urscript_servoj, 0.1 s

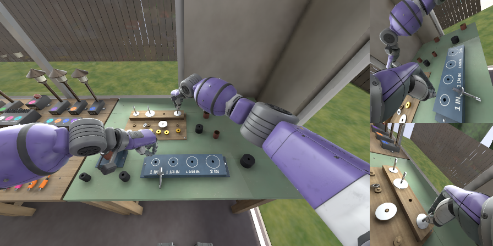R joints 90 6 -73 50 54 -47 16, 672 42 83, 5 3 -100, 86 50 6, 0, tips 15 37 125, 16 57 126, 6 44 74, -10 40 66. L joints 75 68 -75 134 54 -47 20, 379 126 105, 3 -4 -100, -64 77 -5, 0, tips 15 -42 124, 16 -54 126, 7 -43 69, -10 -41 61. Torso joints 463. Base. Head 0 48. Camera 150 0 529, 67 0 -74, 0 -100 0
servoj([1.5748, 0.1107, -1.2775, 0.8797, 0.9496, -0.8269, 0.2749]) # right
rq_move(255) # right
set_thumb([0.015, 0.037, 0.125]) # right
set_index([0.016, 0.057, 0.126]) # right
set_middle([0.006, 0.044, 0.074]) # right
set_ring([-0.010, 0.040, 0.066]) # right
servoj([1.3019, 1.1879, -1.3037, 2.3349, 0.9374, -0.8144, 0.3528]) # left
rq_move(255) # left
set_thumb([0.015, -0.042, 0.124]) # left
set_index([0.016, -0.054, 0.126]) # left
set_middle([0.007, -0.043, 0.069]) # left
set_ring([-0.010, -0.041, 0.061]) # left
set_torso([0.463])
set_base([0.000, 0.000, 0.0000])
set_head([-0.0009, 0.8371])

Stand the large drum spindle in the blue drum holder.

rq_move(254) # right
set_thumb([0.016, 0.044, 0.122]) # right
set_index([0.017, 0.051, 0.123]) # right
set_middle([0.006, 0.043, 0.071]) # right
set_ring([-0.010, 0.040, 0.063]) # right
set_thumb([0.016, -0.046, 0.122]) # left
set_index([0.017, -0.049, 0.125]) # left
set_middle([0.006, -0.043, 0.069]) # left
set_base([0.000, 0.000, -0.0001])
